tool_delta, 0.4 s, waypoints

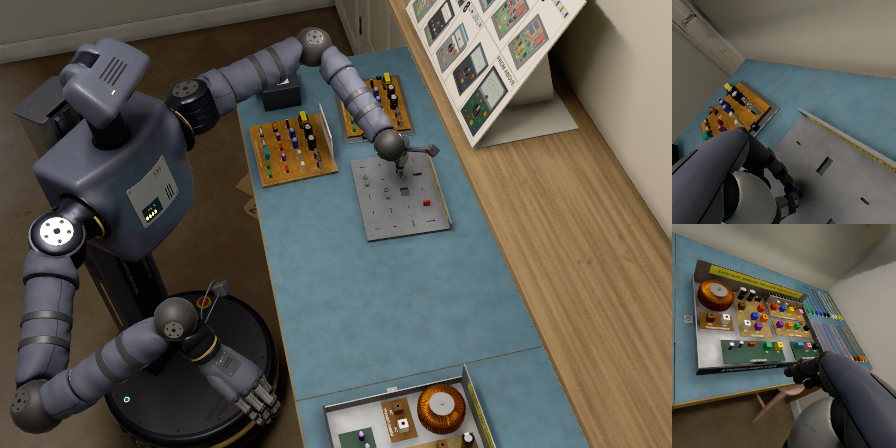R -232 1262 653, 0 100 0, 87 0 -50, 96, tips 15 -12 123, 21 106 124, 4 106 125, -13 107 122, -28 104 102. L 90 1446 1383, 0 100 2, -18 2 -98, 0, tips 15 -38 124, 17 -59 125, 6 -44 70, -10 -40 61, -21 -40 55. Base. Camera 1486, -4 77 64, 100 6 0

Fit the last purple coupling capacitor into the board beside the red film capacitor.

R500500500 L490479464500500499500t502484494i502515494m500500495r500500497l500499497 B500500500
